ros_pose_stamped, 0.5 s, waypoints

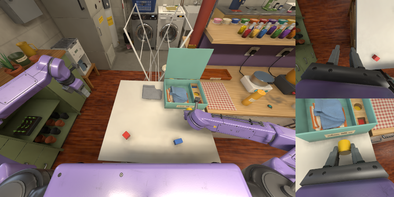R 419 -276 107, 58 -23 -78, -11 -97 21, 38. L 480 373 229, 13 -4 -99, -31 -95 -1, 33. Base. Head 0 55. Camera 122 0 687, 57 0 -82, 0 -100 0
right_pose: {position: {x: 0.4190, y: -0.2759, z: 0.1067}, orientation: {x: 0.944, y: -0.019, z: 0.308, w: 0.118}}
right_gripper: {position: 0.0380}
left_pose: {position: {x: 0.4799, y: 0.3731, z: 0.2291}, orientation: {x: 0.985, y: -0.158, z: 0.067, w: 0.008}}
left_gripper: {position: 0.0331}
base: {forward: 0.0000, left: 0.0000, turn_left: 0.000}
head: {pan: -0.001, tilt: 0.959}

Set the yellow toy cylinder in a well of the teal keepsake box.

right_pose: {position: {x: 0.4678, y: -0.3149, z: 0.1459}, orientation: {x: 0.949, y: 0.224, z: 0.151, w: 0.162}}
right_gripper: {position: 0.0280}
left_pose: {position: {x: 0.4799, y: 0.3732, z: 0.2290}, orientation: {x: 0.985, y: -0.158, z: 0.067, w: 0.008}}
head: {pan: 0.001, tilt: 0.959}
